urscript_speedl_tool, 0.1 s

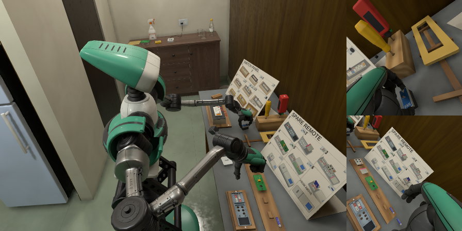R 196 676 600, 1 100 0, 91 -1 42, 66, tips 16 6 125, 23 87 126, 6 87 126, -10 40 66, -21 39 60. L 356 947 1221, 1 100 2, -97 2 -25, 24, tips 15 -20 124, 14 -73 125, 7 -44 64, -9 -41 57, -21 -40 52. Base. Camera 993, -6 56 83, 99 10 0

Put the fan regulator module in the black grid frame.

speedl(in_tool([0.000, 0.000, 0.000, 0.00, 0.00, 0.00]), a=5) # right
rq_move(79) # right
set_thumb([0.000, 0.000, 0.000]) # right
set_index([0.000, 0.000, 0.000]) # right
set_middle([0.000, 0.000, 0.000]) # right
set_ring([0.000, 0.000, 0.000]) # right
set_little([0.000, 0.000, 0.000]) # right
speedl(in_tool([-0.014, 0.007, -0.122, 0.00, 0.00, 0.00]), a=5) # left
rq_move(230) # left
set_thumb([0.000, 0.000, 0.000]) # left
set_index([0.000, 0.000, 0.000]) # left
set_middle([0.000, -0.010, -0.015]) # left
set_ring([-0.009, -0.007, -0.007]) # left
set_little([0.000, 0.000, 0.000]) # left
set_base([0.000, 0.000, 0.00])
